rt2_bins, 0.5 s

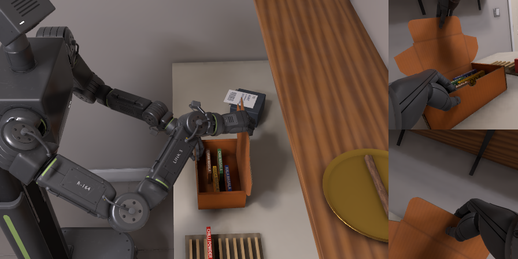R 644 28 270, 44 40 -80, 86 4 50, 0, tips 13 31 104, 17 44 105, 3 43 104, -11 41 102, -23 45 91. L 494 80 68, 28 -53 -80, -92 8 -37, 0, tips 13 -33 104, 17 -46 106, 3 -43 104, -11 -39 103, -23 -41 92. Base. Camera 499 -945 1230, -1 71 -71, 100 0 -1

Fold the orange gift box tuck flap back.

0 117 127 126 129 94 127 255 128 128 128 128 128 128 128 128 128 128 128 128 127 129 128 128 128 128 128 128 128 255 128 127 128 128 129 128 128 128 128 129 130 127 128 129 128 128 128 128
